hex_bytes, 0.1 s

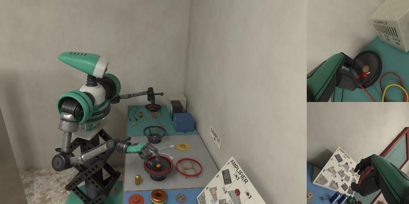R 17 649 822, 69 63 -36, 64 -76 -10, 29, tips 15 25 124, 23 68 125, 6 69 126, -10 40 66, -21 39 59. L 10 797 1850, -2 99 13, -7 13 -99, 7, tips 16 -33 125, 23 -55 125, 6 -54 126, -10 -43 56, -22 -42 51. Base. Camera 886, 1 38 92, 100 -2 0

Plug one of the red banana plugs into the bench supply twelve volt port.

800800800800800800B2380080080080080080080080080080080080080080080082079282D7D584675FFFF80C7D97F38008008008048187F1800800800800800800800800800
